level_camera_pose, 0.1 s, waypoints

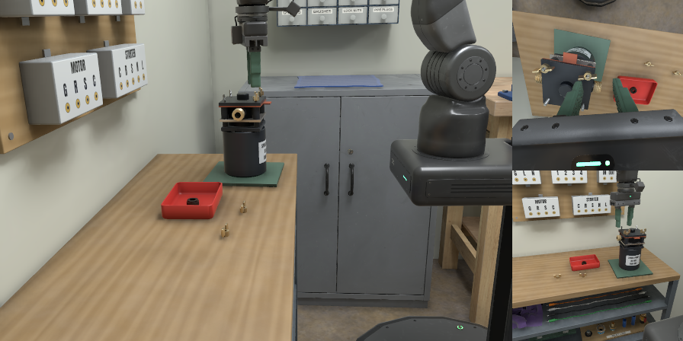R -8 135 1094, 0 100 0, 12 0 -99, 44. Camera 370, -1 30 96, 100 3 0
R498534523500600500512500401044

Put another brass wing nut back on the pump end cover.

R497534518500600500515500401044
